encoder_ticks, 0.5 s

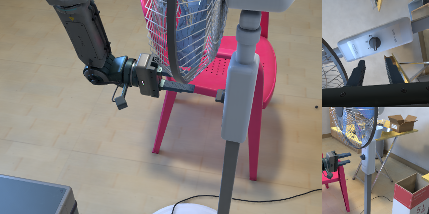R joints 87 62 17 113 13 -87 -92, 178 -633 847, -5 -100 -1, 25 -1 -97, 40. Torso joints 486. Camera -596 -752 1479, 72 18 -67, 22 -98 -2
3043,2757,2243,3330,2198,1056,1002,40,486

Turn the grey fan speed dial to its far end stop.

3054,2769,2226,3288,2177,1087,1014,30,486
